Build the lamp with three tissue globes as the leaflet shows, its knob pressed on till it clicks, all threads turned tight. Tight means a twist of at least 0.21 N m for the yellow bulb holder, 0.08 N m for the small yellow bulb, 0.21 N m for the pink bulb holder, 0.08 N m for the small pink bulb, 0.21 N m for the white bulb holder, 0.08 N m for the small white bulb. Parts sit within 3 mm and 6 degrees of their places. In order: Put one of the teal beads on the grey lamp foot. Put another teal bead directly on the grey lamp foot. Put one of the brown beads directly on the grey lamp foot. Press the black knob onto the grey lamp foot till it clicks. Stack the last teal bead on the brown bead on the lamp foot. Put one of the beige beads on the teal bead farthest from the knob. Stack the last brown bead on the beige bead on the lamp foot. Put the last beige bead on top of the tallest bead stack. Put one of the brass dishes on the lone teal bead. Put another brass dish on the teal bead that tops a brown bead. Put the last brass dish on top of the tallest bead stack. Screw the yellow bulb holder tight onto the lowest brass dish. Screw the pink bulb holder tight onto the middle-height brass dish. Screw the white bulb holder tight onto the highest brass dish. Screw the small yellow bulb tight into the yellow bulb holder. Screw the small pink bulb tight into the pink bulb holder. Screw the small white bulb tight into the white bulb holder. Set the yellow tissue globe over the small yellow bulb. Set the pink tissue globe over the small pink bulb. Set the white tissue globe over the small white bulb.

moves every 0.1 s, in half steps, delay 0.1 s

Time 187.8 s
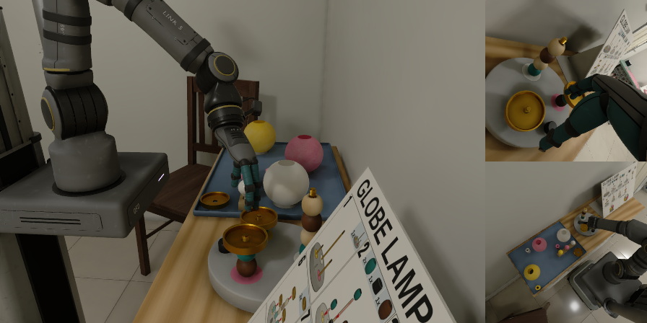C522 R498571391496600498537500407079t512494604i518584605m503585605e426476419

R466526623497488510500
R463528621497488510500
R459532616497488508500
R456536612499488508500
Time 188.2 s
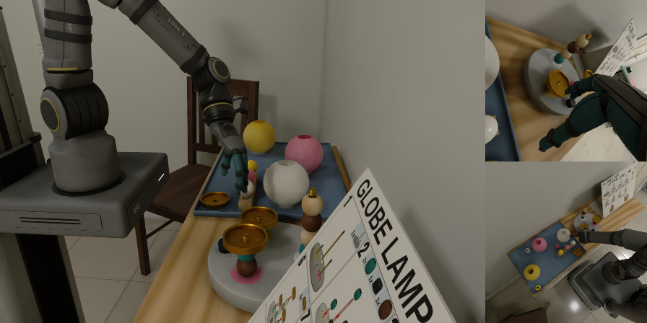C522 R491576416491599495545499411079t512494605i518585606m503585605e427476423

R457540596499490506500e550512487
R463540578499494506500
R472544549500496504500
R481546528
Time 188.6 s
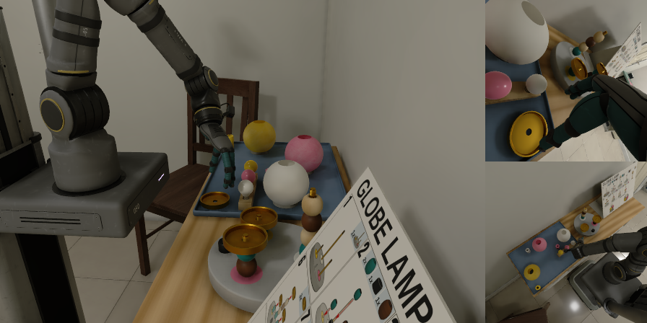C522 R484582431488599493549499413079t512494605i518585606m503585605e434478422

R489534511500498502500
hold
hold
hold
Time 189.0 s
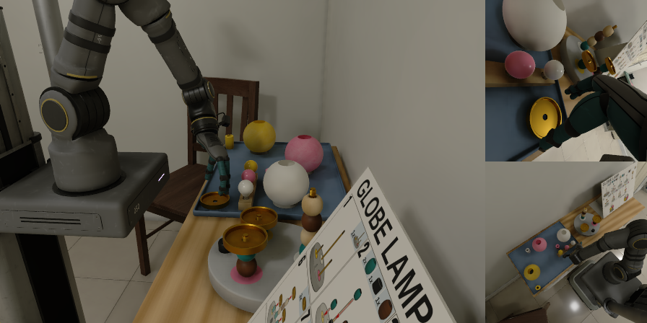C522 R481589435487599492551500414079t512494605i518585606m503585605e442481420

R502522496
R502544496
R498554496
R496546496
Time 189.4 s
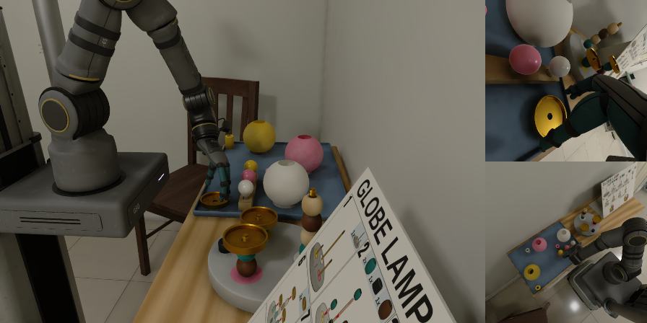C522 R481595435487599492551500414079t512494605i518585606m503585605e448485420

R496528498
R498512498
hold
hold
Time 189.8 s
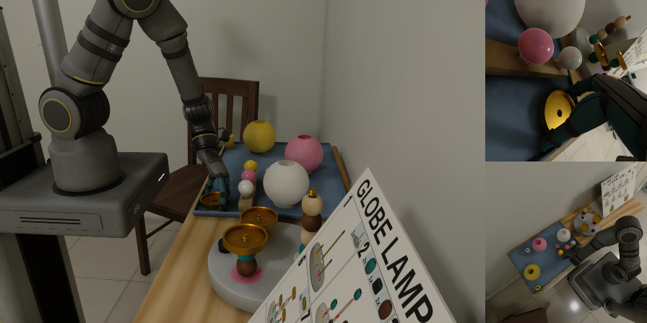C522 R481598434487599492551500414079t512494605i518585606m503585605e452487420

Rt500502500i500499500m500497500
Rt500504500i500497500m500495500
Rt500504500i500497500m500495500
Rt500504500i500496500m500495500
Rt500504500i500496500m500495500
Rt500504500i500496500m500495500
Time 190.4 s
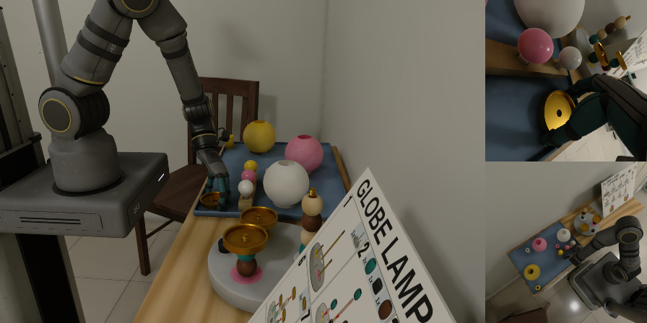C522 R481598434487599492551500414069t513499605i518581606m504579605e451487420

Rt500501500i500496500m500499500
Rt500499500i500495500m500501500
Ri500495500
Rt500499500i500495500
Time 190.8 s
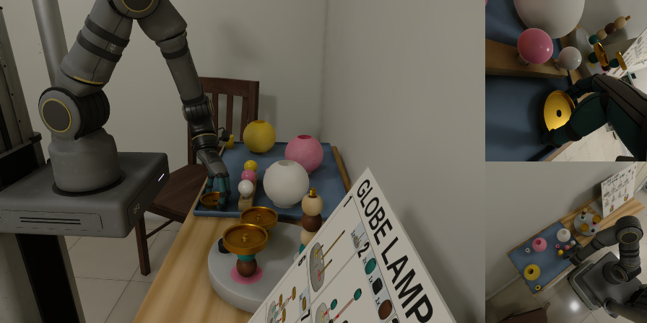C522 R481598434487599492551499414067t513499605i518578605m504579605e451487420

Rt500505500i500498500m500498500
Rt500512501i500495501m500496500
Rt501518501i500491501m500494500
Ri500489501
R502498498t501516500i500488500m500494500
R504482498
R506462499
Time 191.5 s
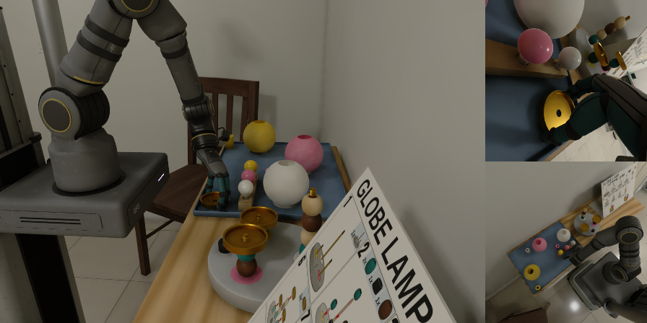C522 R481598434487599492551500414063t513502605i518577606m503577605e451486420

R509438493
R514424485500498500500
R523414470500494500500
R535410456500490500500
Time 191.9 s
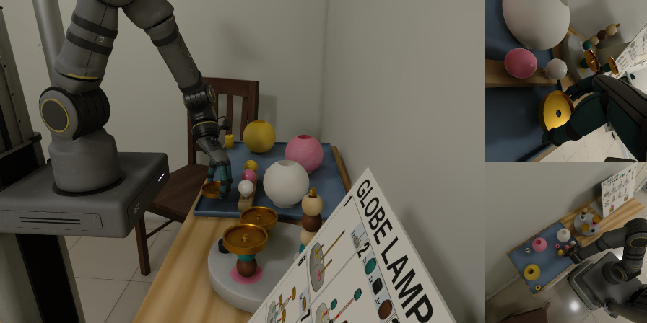C522 R483587433487599492551500414063t513501605i518576605m503577605e436479421

R547410441500488500500
R554412429500486500500
R561420420500484500500
R564428412498482500500
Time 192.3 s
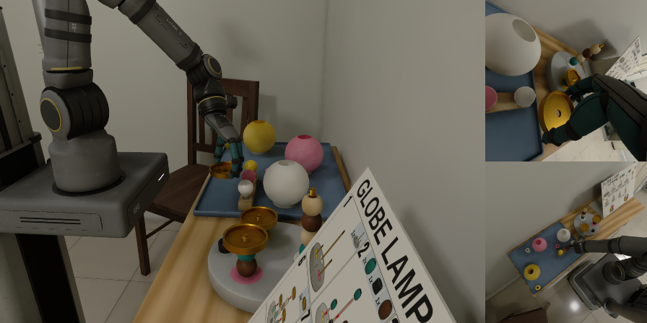C522 R491571423488599492558500418063t513501605i518576605m503577605e420475427

R567436407498482500500
R567442403498482500500
R569450401500482500500
R571456399500482500500
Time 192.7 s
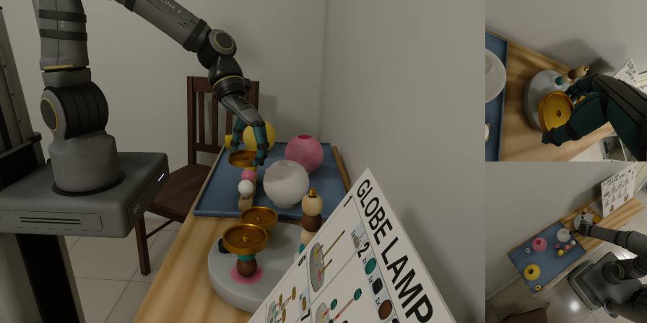C522 R501561408489599491565500424063t513501605i518576605m503577605e420475427

R571464399500482500500
R572470397498482500500
R569478401498484498500
R564488408498486498500e545520435
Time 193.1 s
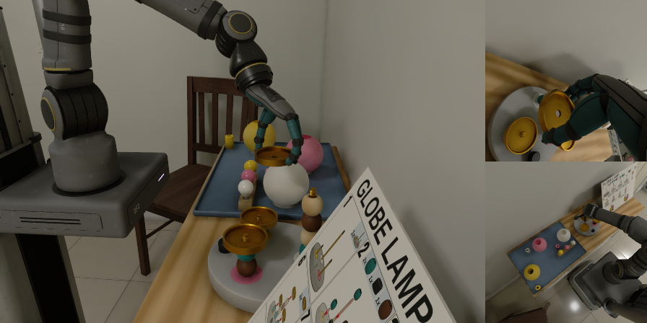C522 R514554391489599490573501432063t513501605i518576605m503577605e426476419

R553498423500490498500e539522440
R541510440500492500500
R528524463
R516534480
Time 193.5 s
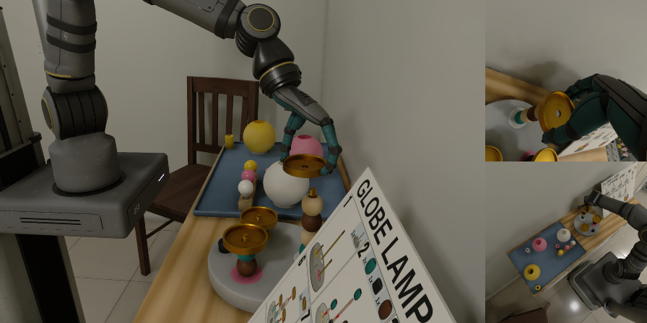C522 R524553376490599489578500437063t513501605i518576605m503577605e434480408

R507526493500498498500
R502514498
hold
hold
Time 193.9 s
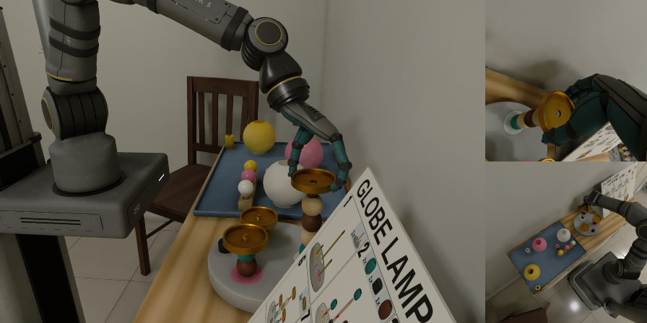C522 R526557373491599488579500438063t513501605i518576605m503577605e436482405

hold
R500502500
R500506500498500500500
R500510500
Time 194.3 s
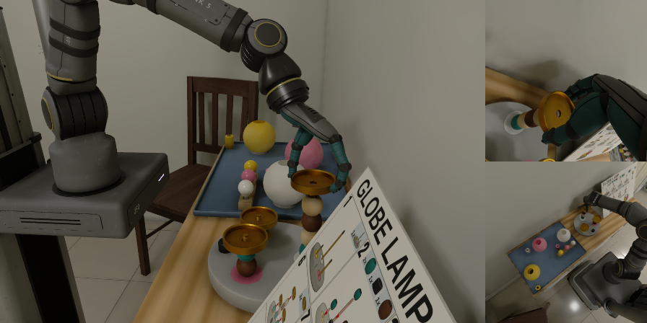C522 R526558373491599488579500439063t513501605i518576605m503577605e436482405

R502510500
R500512500
R500512500
R500514500
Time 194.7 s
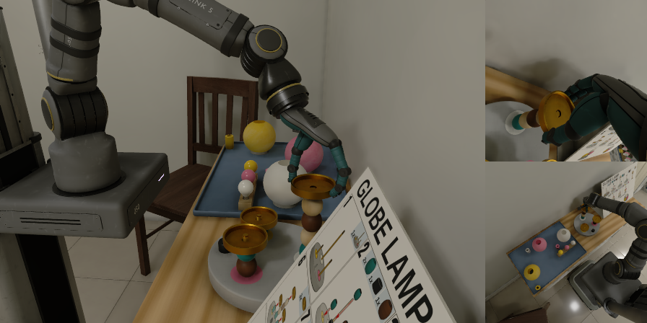C522 R526560374491599488579499438063t513501605i518576605m503577605e437482405

R500516500
R500512500
hold
hold
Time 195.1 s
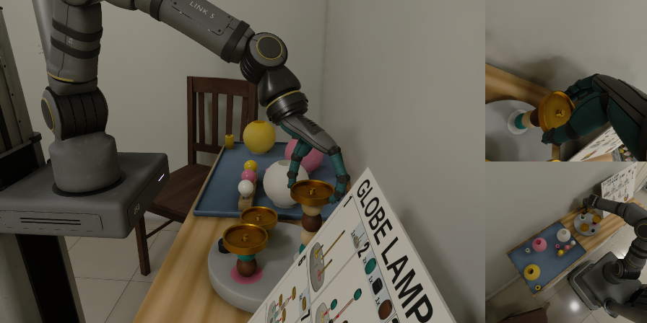C522 R526563374491599488579499438063t513501605i518576605m503577605e438482405

hold
Rt500509500i499495500m500497499
Rt499500500i500499500m500499500
Rt500499500i500501500m500501500
Rt500499500i500502500m500502500
Rt500499500i500502500m500503500
R502496500t500498500i500503500m500503500
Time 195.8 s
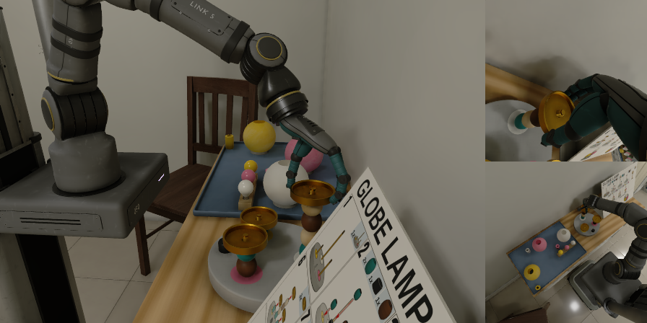C522 R526563374491599488579499438067t513499605i518578605m503578605e438482405

R504480502500498500500t500495500i500506500m500506500
R504456504502496500500
R503428508502486500500
R502406516502476500500i500501500
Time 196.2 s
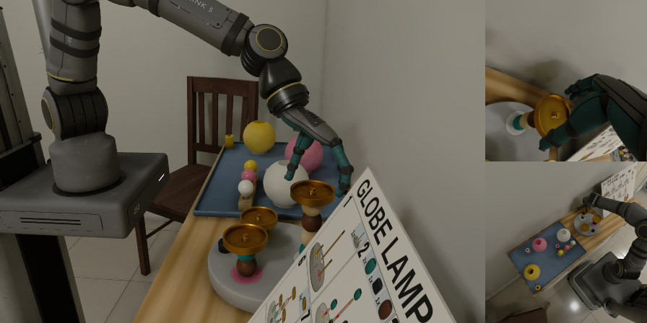C522 R527556374492599488581500441078t513494605i518585605m503584605e436481406

R496400538502466498500
R489406563502462498500
R483426587502458498500
R479448602502456500500
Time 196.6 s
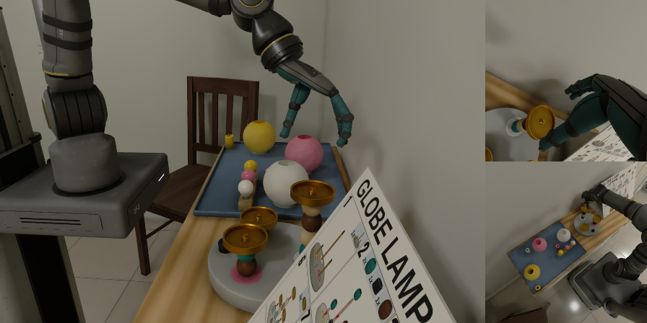C522 R525540384495599487592499460079t513494605i518585605m503585605e427477414

R476472610504456500500
R474486612504456500500
R472498610504456500500
R472502606504456500500
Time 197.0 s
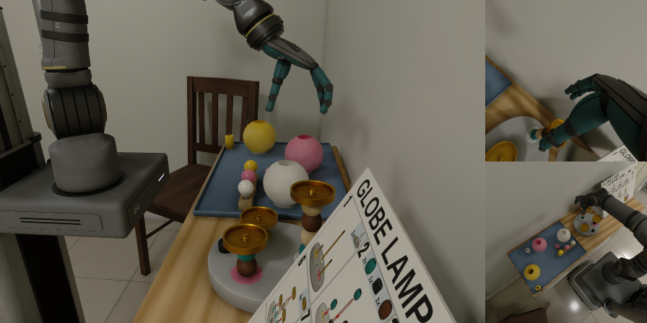C522 R521536404499599488599499487079t513494605i518585605m503585605e420476427

R473508602504456500500
R475512600504456500500
R475516600504456502500
R473518598504456502500
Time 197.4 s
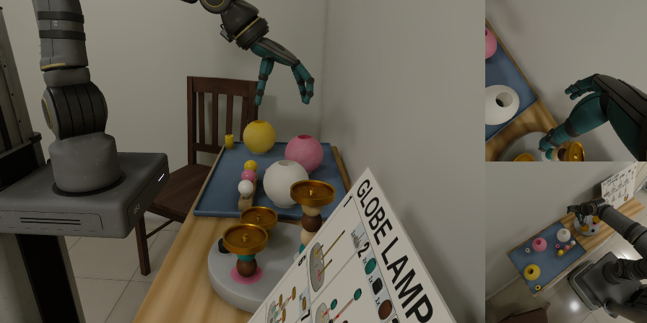C522 R517537420502599489599499511079t513494605i518585605m503585605e415476432

R473520596504456502500
R474522594504456502500
R476524592504456502500
R476524590504456502500e498498498
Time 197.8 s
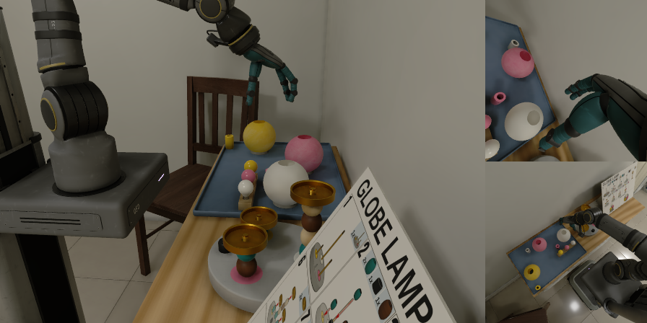C522 R511541440504600491592500540079t513494605i518585605m503585605e411476433

R474526590504456502500
R474526590504456502500
R474528590504456502500
R474528590504456502500
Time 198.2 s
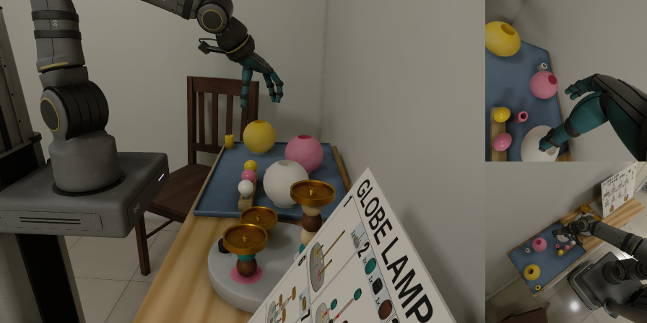C522 R507545454504600494579500561079t513494605i518585605m503585605e411476432

R474530590504456502500
R474530590504456502500
R474532590504456502500
R474534592504456502500
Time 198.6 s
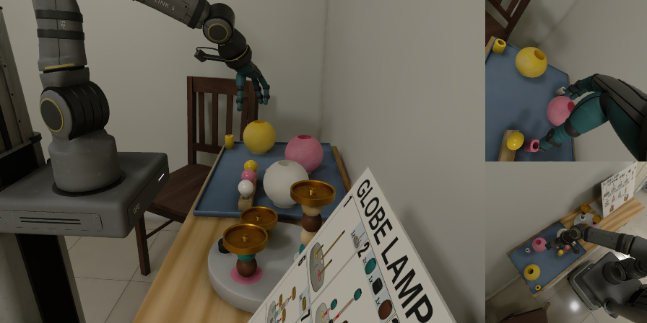C522 R502551471504600496560500580079t513494605i518585605m503585605e416475429

R474536594502456502500
R472536593502456502500
R471538595502456502500
R471540597502456502500
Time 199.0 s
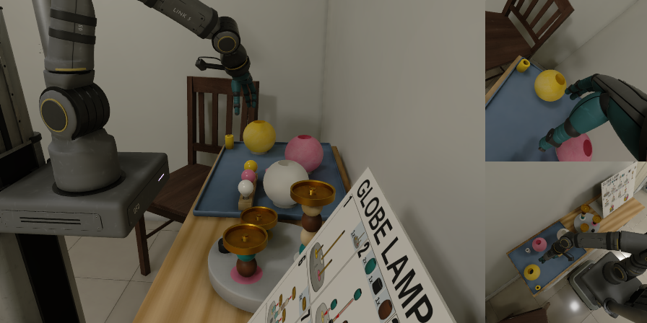C522 R497557488504600498536501593079t513494605i518585605m503585605e428476425

R469544599502456502500
R469546601502456504500
R467550603502456504500
R466554605502458502500
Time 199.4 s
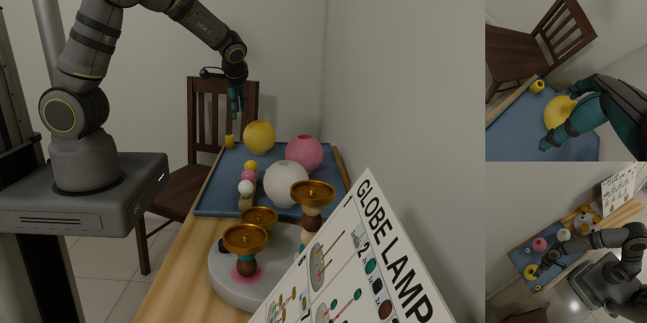C522 R491565506502600499509501600079t513494605i518585605m503585605e444482426

R467558601502462502500
R470560591502466502500
R477560568502474502500
R486554541502482500500
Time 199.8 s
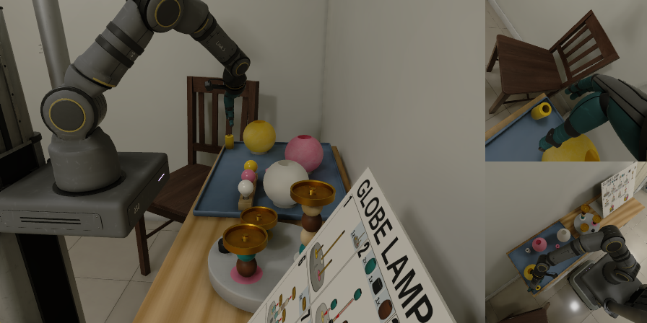C522 R485578525500600499483501599079t513494605i518585605m503585605e459495438

R494536517
R498516504
hold
R500498498500500500500
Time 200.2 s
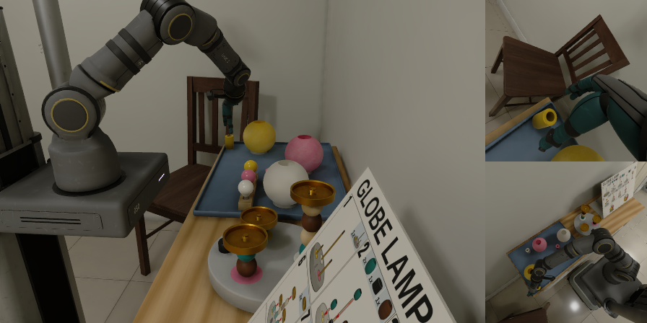C522 R484582528500600500479500598079t513494605i518585605m503585605e462499440

hold
hold
R500506498t500502500i500497500m500497500
R500514498t500508500i500491500m500492500
R500520498t500511500i500488500m500488500
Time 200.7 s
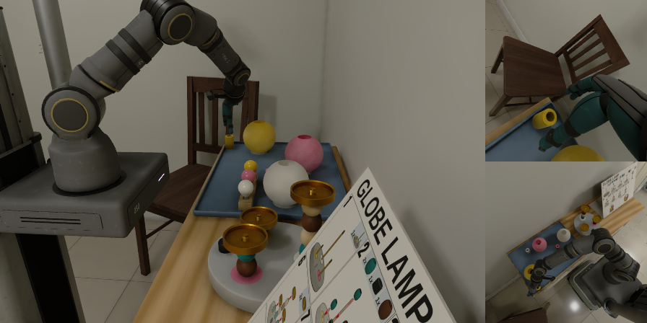C522 R484583528500600500479500598077t513494605i518584605m503584605e462499440

R500522498t500510500i500489500m500488500
R498522498t500510500i500490500m500490500
R498522498t500503500i500495500m500495500
R500520498t500503500i500496500m500497500
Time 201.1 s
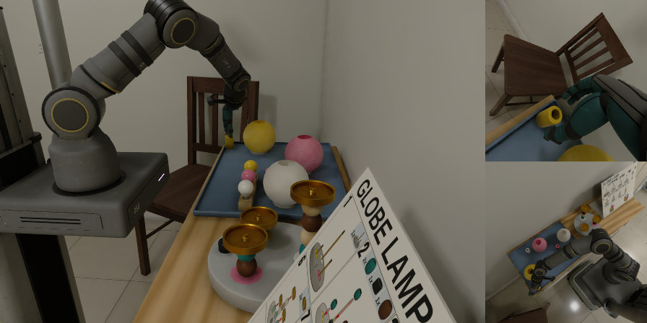C522 R484587528500600500479500598051t513507605i518570606m503570605e463501441

R500520498t500503500m500498500
R500520498i500499500
R500518498t500499500i500499500
R500512498t500504499i500496499m500498499
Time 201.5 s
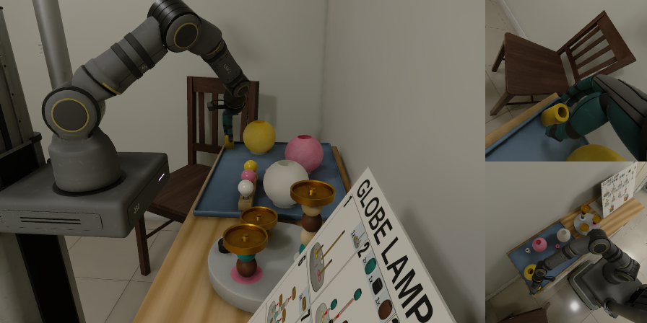C522 R484591528500600500480500598044t513510605i518567606m503567605e465503442

Rt500502500i500500499m501500500
Ri500501500m500501500
Rm500501500
hold
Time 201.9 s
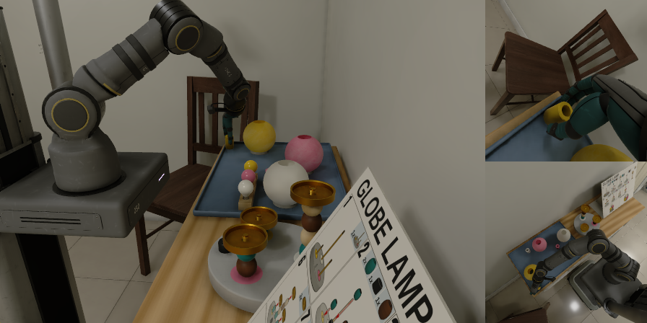C522 R484592528500600500479500598041t513512605i518566605m504567605e465504442

Rt500503500i500497500m500497500
Rt500505499i500495500m500495500
Rt500506499i500495500
Rt500505500i500495500m500495500
Ri500495500m500496500
Rt500503500i500495500m500495500
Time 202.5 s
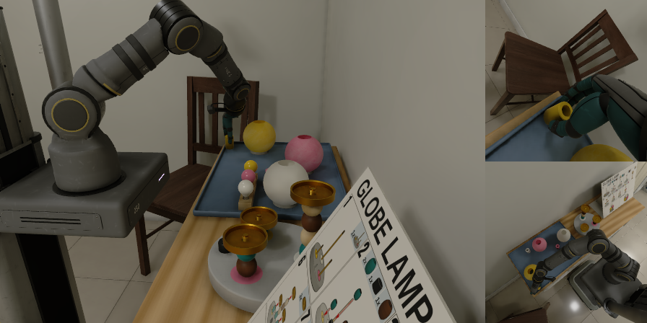C522 R484592528500600500479500598031t513518604i518561605m504562605e465504442

Rt500504500i500495500m500495500
Rt500504500i500495500m500496500
Rt500499500i500501500m500495500
Rt500505499i500497499m500499500
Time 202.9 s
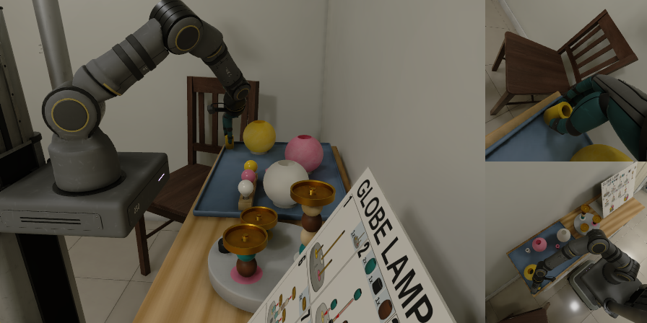C522 R484592528500600500479500598023t513520605i518556606m504556605e465504442

Rt501515496i499491497m500497498
Rt501519495i499489497m500496498
R500496496
R503484494i500488497m500494498
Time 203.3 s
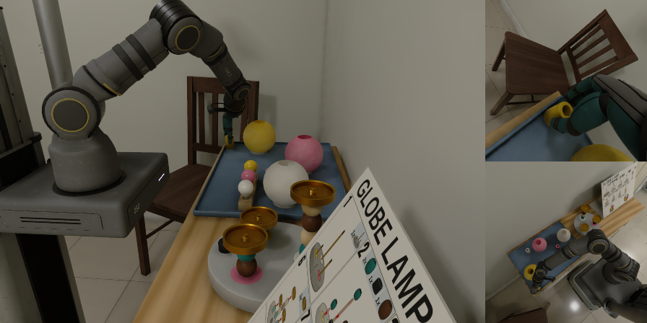C522 R484592527500600500479500598021t513522604i517555605m503556605e465504442

R503470490t502517495
R502466480t502518495i500487496
R503470468500502500500t502518494
R508474449500504500500t502519494m501494498
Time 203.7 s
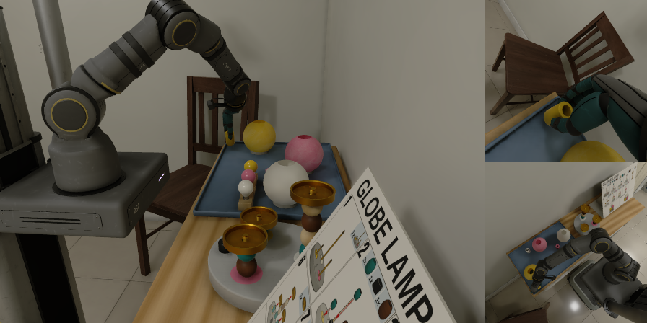C522 R484588525500600500480500598020t513522604i519555605m503555605e464501440

R512472429500506500500
R514468405500506500500t502520494i498487496m501493498
R517468385500508500500t503522492i498485494m500492497
R520468373500510502500t503523492i498484494
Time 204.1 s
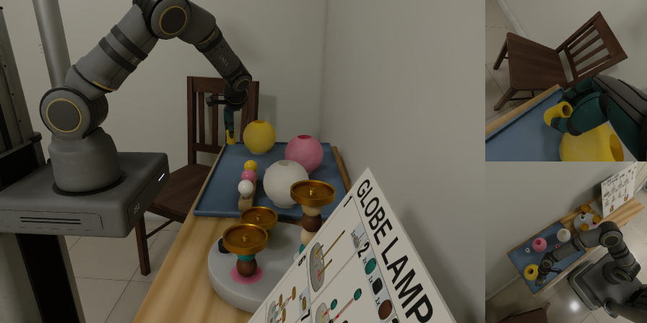C522 R487582510501600500484500599020t513522604i518555605m504555605e460494427

R520472369500510502500
R520474369500510502500
R519476367500510500500
R519476367500512500500
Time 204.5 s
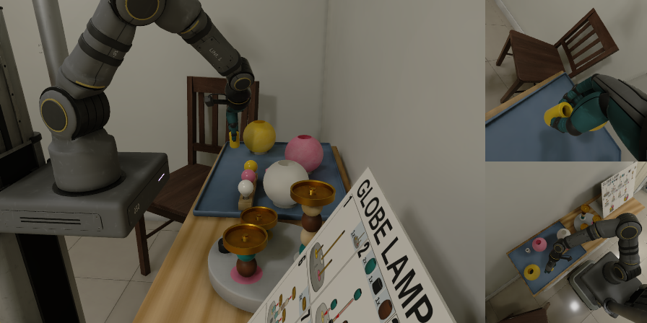C522 R490577486500600501490500600020t513522604i517555605m503555605e452488412

R520478367498512502500
R520480367498512502500
R520480367500512502500
R521482365500512500500
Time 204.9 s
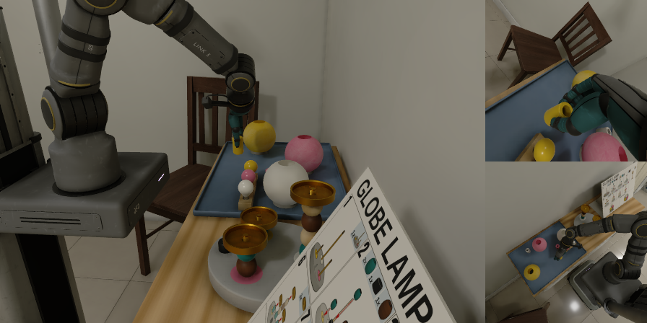C522 R494574463500600500498500600020t513522604i517555605m503555605e441484403

R523482366500512500500
R523484366498510500500e466494480
R521484365498510502500e474498481
R521486365500510502500
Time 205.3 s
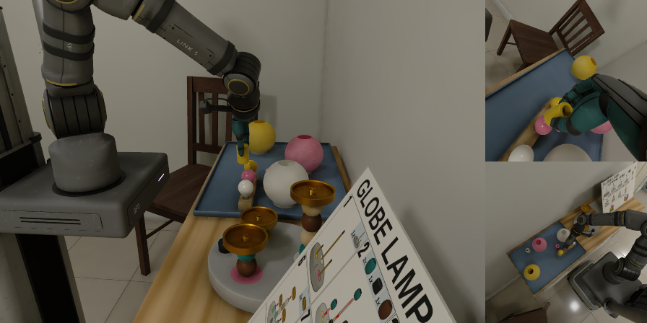C522 R497571439500600500505500600020t513522604i517555605m503555605e434483399

R521488365500512502500
R523490366500510500500
R520492367498510500500
R520496369498508500500t502524491
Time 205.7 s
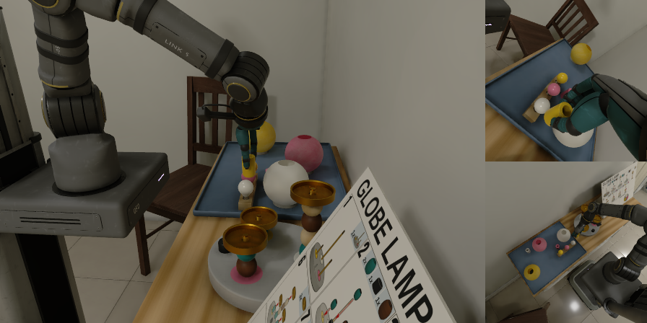C522 R501569416500600501511499599020t513522604i517555605m503555605e432486392

R520500375
R518506393500504500500
R513512417
R508524447
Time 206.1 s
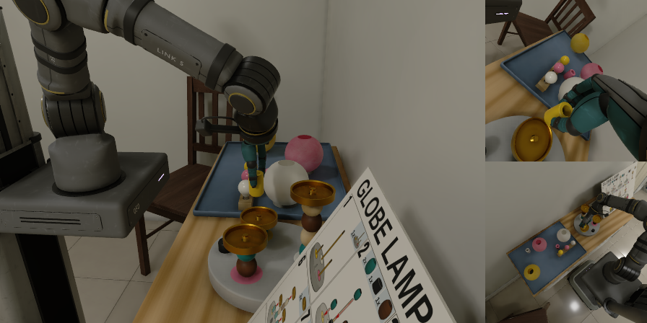C522 R504569397500600501514499599020t513522604i517555605m503555605e434490386

R505532468
R504526486
hold
hold
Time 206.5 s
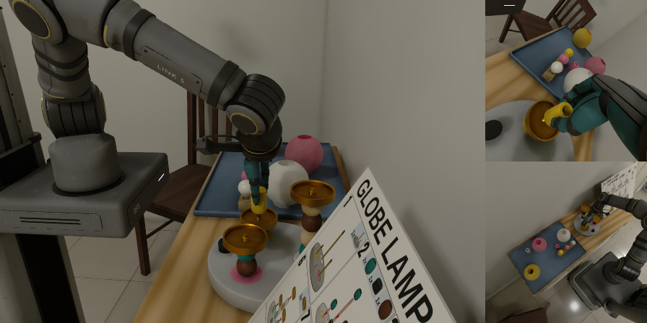C522 R505574392500600500515499599020t513522604i517555605m503555605e436494382

Rt501523491
hold
hold
hold
